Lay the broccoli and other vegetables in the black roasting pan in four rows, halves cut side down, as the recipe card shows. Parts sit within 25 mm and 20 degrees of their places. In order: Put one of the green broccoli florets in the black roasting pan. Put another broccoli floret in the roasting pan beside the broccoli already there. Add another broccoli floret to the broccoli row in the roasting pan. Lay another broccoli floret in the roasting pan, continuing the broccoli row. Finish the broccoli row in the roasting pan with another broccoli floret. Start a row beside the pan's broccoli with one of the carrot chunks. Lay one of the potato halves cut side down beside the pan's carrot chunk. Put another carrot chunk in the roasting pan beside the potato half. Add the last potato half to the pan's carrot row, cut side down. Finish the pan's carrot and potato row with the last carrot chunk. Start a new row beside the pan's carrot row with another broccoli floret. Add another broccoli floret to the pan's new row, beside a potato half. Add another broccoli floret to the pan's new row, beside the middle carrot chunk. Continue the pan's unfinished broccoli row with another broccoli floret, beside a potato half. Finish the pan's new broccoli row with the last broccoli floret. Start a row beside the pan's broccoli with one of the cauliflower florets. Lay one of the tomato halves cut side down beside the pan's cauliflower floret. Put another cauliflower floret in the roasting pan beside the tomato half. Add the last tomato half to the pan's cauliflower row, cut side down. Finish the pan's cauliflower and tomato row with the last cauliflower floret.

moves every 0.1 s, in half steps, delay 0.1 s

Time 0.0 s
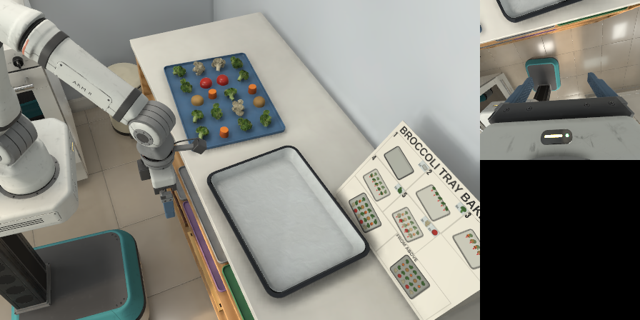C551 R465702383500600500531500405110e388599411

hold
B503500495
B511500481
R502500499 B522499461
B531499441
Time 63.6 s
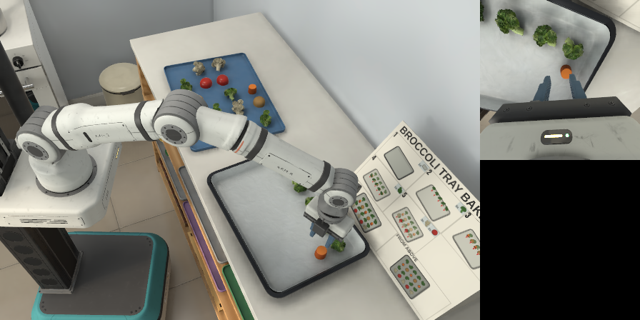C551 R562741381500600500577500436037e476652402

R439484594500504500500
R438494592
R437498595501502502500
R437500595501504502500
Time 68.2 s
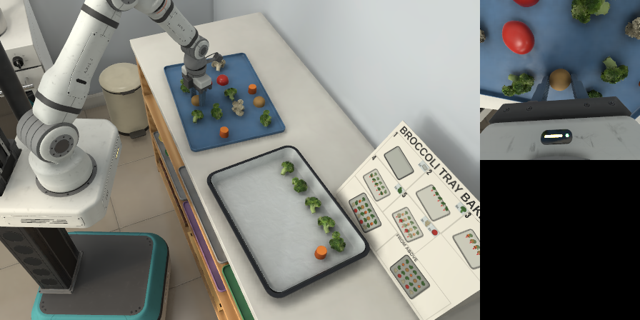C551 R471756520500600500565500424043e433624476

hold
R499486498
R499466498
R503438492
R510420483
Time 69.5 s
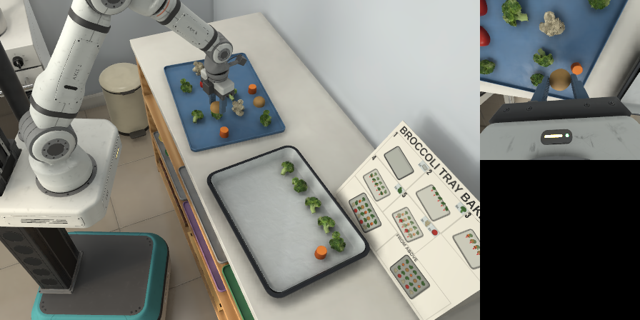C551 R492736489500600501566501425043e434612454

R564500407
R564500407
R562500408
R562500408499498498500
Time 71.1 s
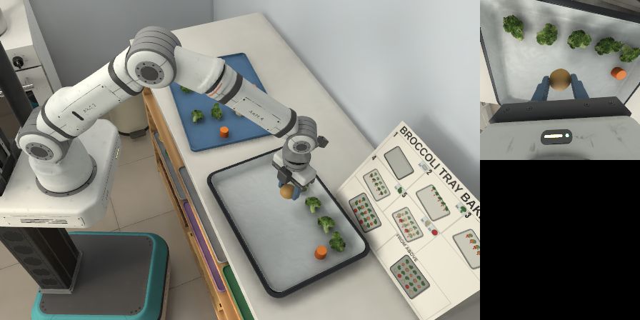C551 R546737407500600500568500426042e465633415

R552518421
R543522435
R529522456
R517518474
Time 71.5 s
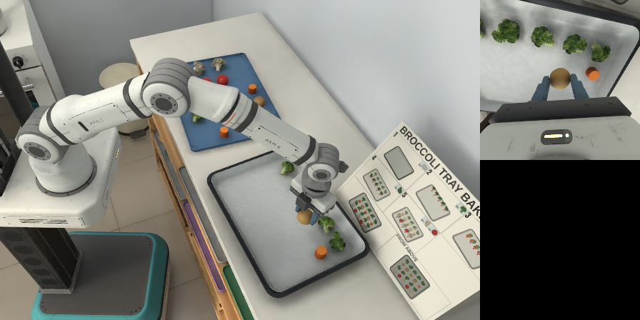C551 R556741393500600500568500426042e472644408

R506510489
hold
hold
hold
hold
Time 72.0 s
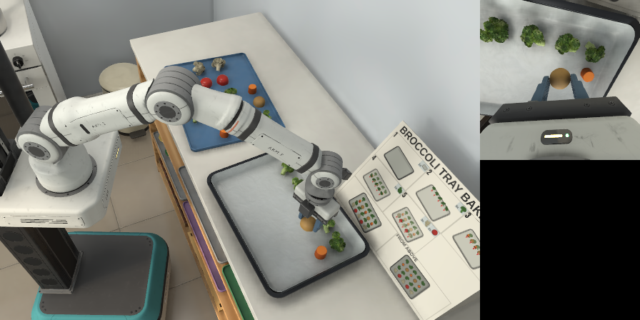C551 R556743391500600500568500426042e473645407

R501518502
R501540502
R501552502
R498548501
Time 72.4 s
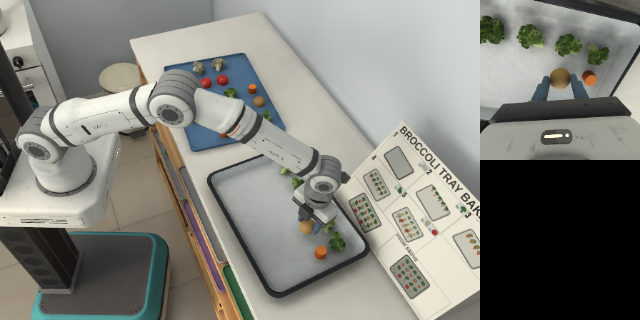C551 R557750392500600500568500426042e475649407

R498536501
R500526500500500500510
R502514499500500500508
hold
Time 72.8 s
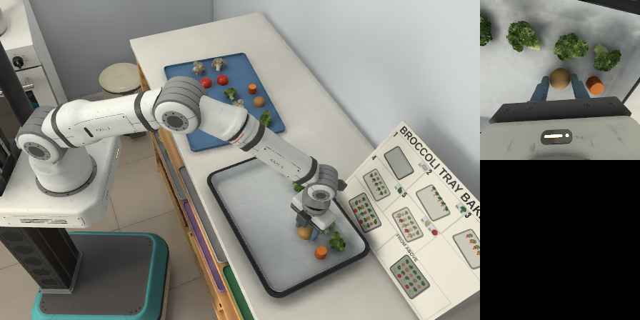C551 R557756392500600500568500426052e477652406

hold
R498500501
hold
hold
hold
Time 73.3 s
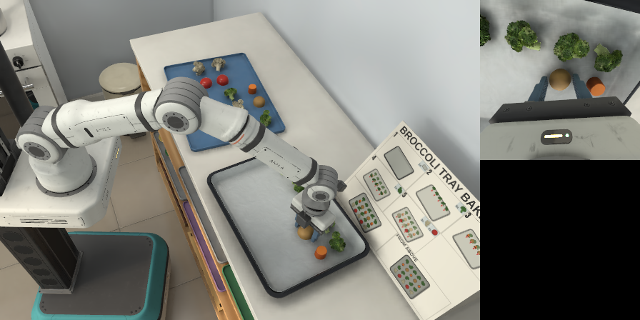C551 R556756392500600500568500426050e477652407

hold
R500484500
R498464501
R497438510
R495420524
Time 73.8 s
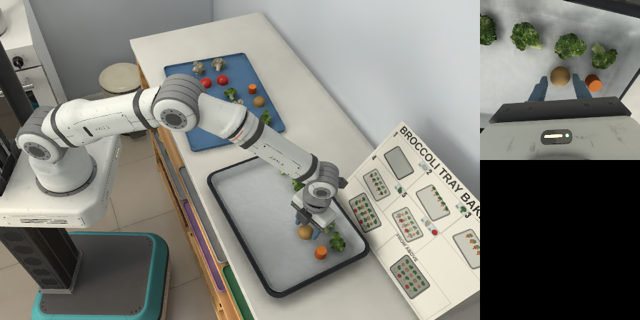C551 R556751392500600500568500426050e476650407

R486428555
R476448585500502500493
R471470605500504500500
R471484609500506500500
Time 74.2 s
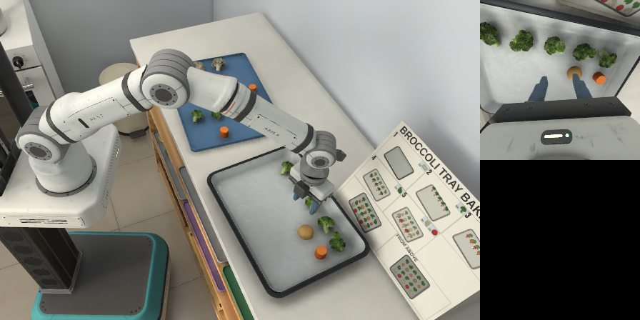C551 R553738406500600500567500426050e470639413

R471494609501508502500
R471498609501508502500
R472500611502506499500
R472500611502506499500
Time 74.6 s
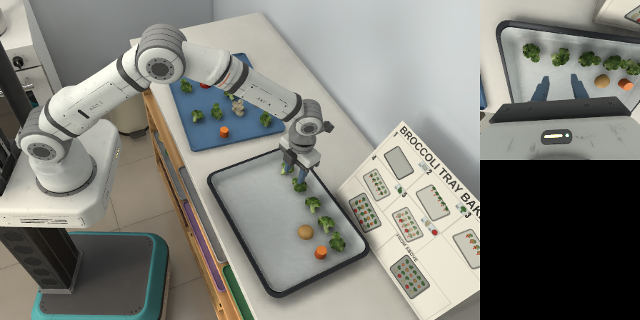C551 R547736429500600500563500422043e466633425

R472498611501506502500
R472498611501506502500
R469500610500506500500
R469500610500506500500
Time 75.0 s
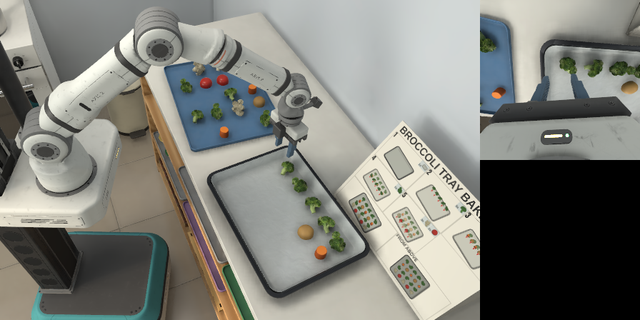C551 R541736453500600500559500420043e463630436

R472500611502506499500
R472500611503506501500
R471500609501508502500
R471498609500508500500
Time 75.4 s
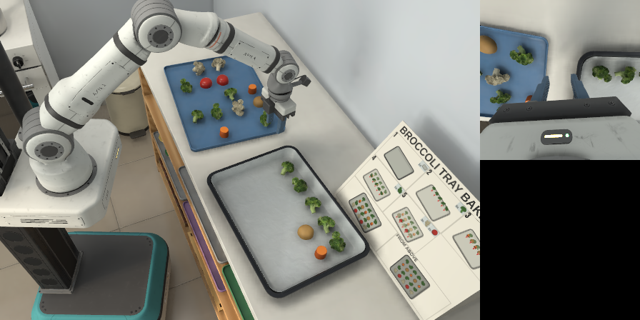C551 R535736476500600500555500417043e460630447

R472500611500506500500
R472500611502506499500
R469500610502506499500
R469502610500506500500
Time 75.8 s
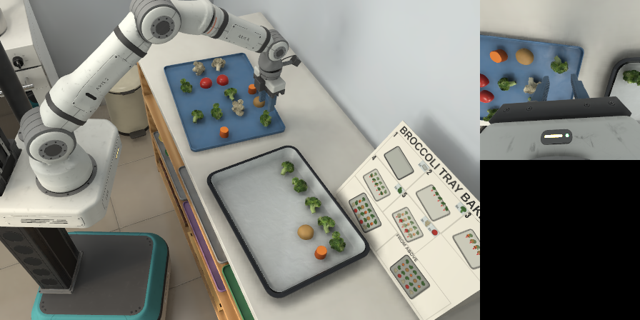C551 R528736503500600500551500414043e456634462

R472504611501506502500
R473510608501506502500
R474514601502506499500
R474518590502506499500
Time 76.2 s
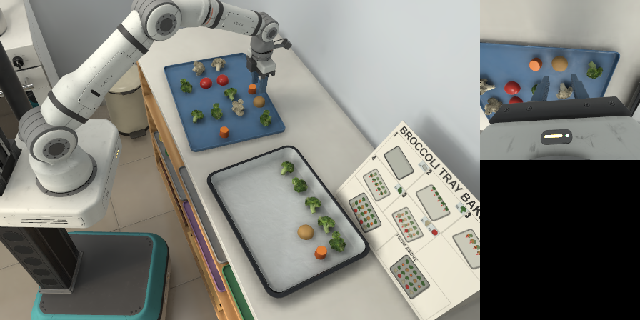C551 R523738526500600500546500411043e455642474

R481520566500506500500
R489520541500504500500
R495512519
R497506508
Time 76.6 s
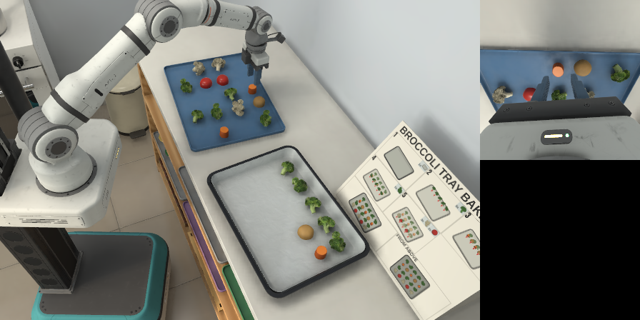C551 R520742536500600499544499410043e455647480

hold
hold
hold
R500518500
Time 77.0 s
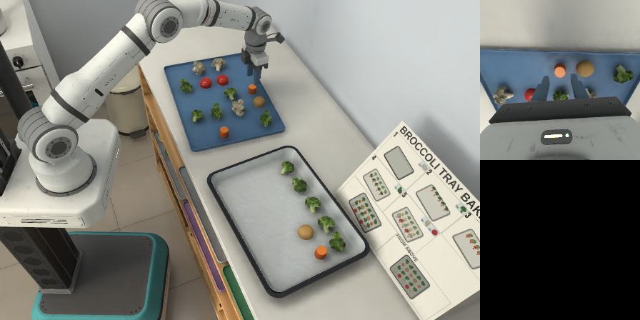C551 R520743536500600500544500410043e455648480

R500538500
R500550500
R500546500
R500534500
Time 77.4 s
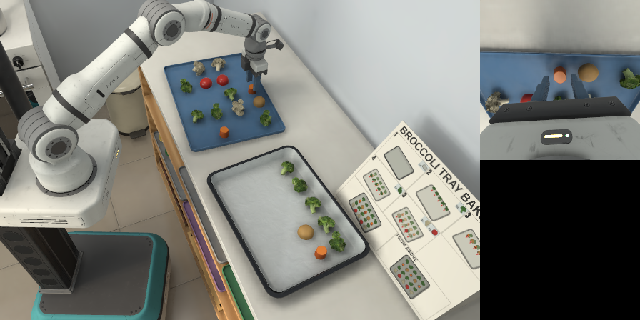C551 R520751536500600500544500410043e456651481

R500524500500502500482
R500512500
R500506500
hold
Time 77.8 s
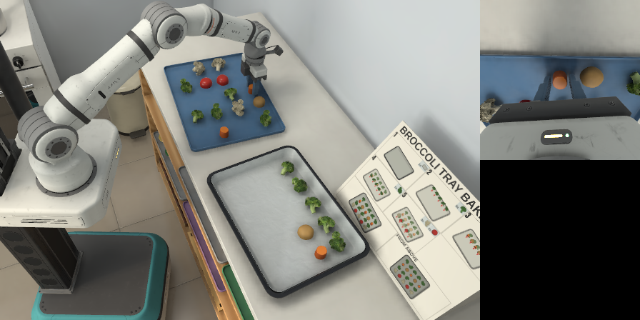C551 R520755536500600500543500410032e457654482

hold
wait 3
R500486500
R499468498
R501438493
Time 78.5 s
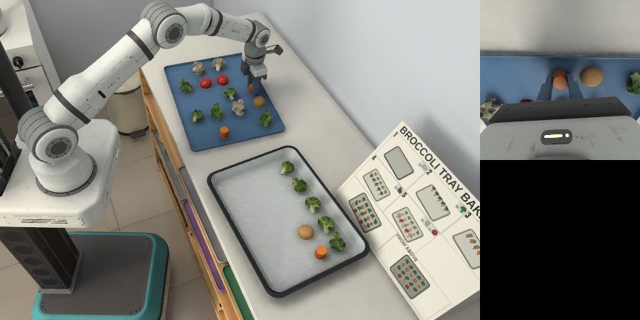C551 R520753536500600500543500410029e457653482

R504420479
R511424448
R518444417500498500500
R523466398
